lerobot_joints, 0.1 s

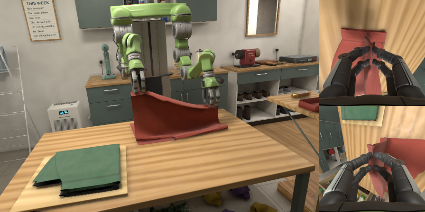R joints -3 -19 78 71 133 127 -48, 564 -179 249, 47 0 -88, -88 -9 -47, 0, tips 18 -4 148, 18 12 147, -18 10 147, -18 -6 148. L joints 1 -9 47 82 132 132 -43, 536 206 118, 26 0 -97, 96 12 25, 1, tips 18 6 146, 18 -11 145, -18 -9 146, -18 7 147. Torso joints 733. Base. Camera 1549 -278 488, -93 18 -31, 21 98 -7
{"right_j1.pos": -2.9, "right_j2.pos": -19.2, "right_j3.pos": 78.2, "right_j4.pos": 71.0, "right_j5.pos": 133.2, "right_j6.pos": 127.5, "right_j7.pos": -48.1, "right_grip.pos": 0, "right_thumb_x.pos": 18.2, "right_thumb_y.pos": -3.8, "right_thumb_z.pos": 147.6, "right_index_x.pos": 18.4, "right_index_y.pos": 11.8, "right_index_z.pos": 147.2, "right_middle_x.pos": -18.4, "right_middle_y.pos": 10.2, "right_middle_z.pos": 147.4, "right_ring_x.pos": -18.4, "right_ring_y.pos": -5.7, "right_ring_z.pos": 147.6, "left_j1.pos": 1.3, "left_j2.pos": -8.8, "left_j3.pos": 46.9, "left_j4.pos": 81.6, "left_j5.pos": 131.8, "left_j6.pos": 132.4, "left_j7.pos": -42.9, "left_grip.pos": 1, "left_thumb_x.pos": 17.9, "left_thumb_y.pos": 6.3, "left_thumb_z.pos": 146.0, "left_index_x.pos": 18.4, "left_index_y.pos": -10.7, "left_index_z.pos": 145.5, "left_middle_x.pos": -18.4, "left_middle_y.pos": -9.0, "left_middle_z.pos": 146.2, "left_ring_x.pos": -18.4, "left_ring_y.pos": 7.1, "left_ring_z.pos": 147.1, "t1.pos": 732.5, "forward.pos": 0.0, "left.pos": 0.0, "turn_left.pos": 0.0}

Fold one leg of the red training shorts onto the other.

{"right_j1.pos": -3.0, "right_j2.pos": -17.7, "right_j3.pos": 77.5, "right_j4.pos": 69.9, "right_j5.pos": 133.4, "right_j6.pos": 127.1, "right_j7.pos": -47.7, "right_grip.pos": 0, "right_thumb_x.pos": 18.4, "right_thumb_y.pos": 22.5, "right_thumb_z.pos": 131.8, "right_index_x.pos": 18.4, "right_index_y.pos": -24.6, "right_index_z.pos": 125.4, "right_middle_x.pos": -18.4, "right_middle_y.pos": -25.2, "right_middle_z.pos": 125.0, "right_ring_x.pos": -18.4, "right_ring_y.pos": 29.0, "right_ring_z.pos": 124.0, "left_j1.pos": 1.2, "left_j2.pos": -9.0, "left_j3.pos": 46.7, "left_j4.pos": 82.0, "left_j5.pos": 131.9, "left_j6.pos": 131.9, "left_j7.pos": -42.6, "left_grip.pos": 0, "left_thumb_x.pos": 18.7, "left_thumb_y.pos": -15.9, "left_thumb_z.pos": 132.6, "left_index_x.pos": 18.4, "left_index_y.pos": 21.2, "left_index_z.pos": 127.1, "left_middle_x.pos": -18.4, "left_middle_y.pos": 24.3, "left_middle_z.pos": 125.7, "left_ring_x.pos": -18.4, "left_ring_y.pos": -28.0, "left_ring_z.pos": 124.4, "t1.pos": 732.5, "forward.pos": -0.2, "left.pos": 0.0, "turn_left.pos": 0.0}
